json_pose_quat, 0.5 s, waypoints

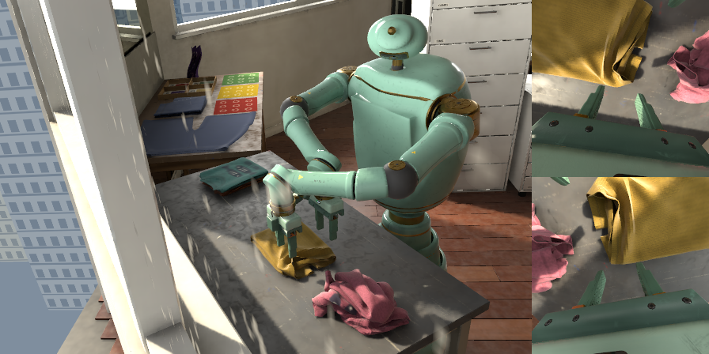R 446 133 900, -1 0 -100, 0 -100 0, 55. L 582 135 899, -1 1 -100, 1 100 1, 55. Base. Camera 1072 1058 1676, -39 -80 -47, -88 47 -8
{"right": {"position": [0.446, 0.133, 0.900], "rotation": [0.002, -1.000, 0.000, 0.003], "gripper": 0.055}, "left": {"position": [0.582, 0.135, 0.899], "rotation": [0.004, -0.003, -1.000, -0.003], "gripper": 0.055}, "base": [0.000, 0.000, 0.000]}

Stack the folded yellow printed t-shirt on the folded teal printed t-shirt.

{"right": {"position": [0.446, 0.133, 0.899], "rotation": [0.001, -1.000, 0.000, 0.003]}, "base": [0.000, -0.023, 0.000]}
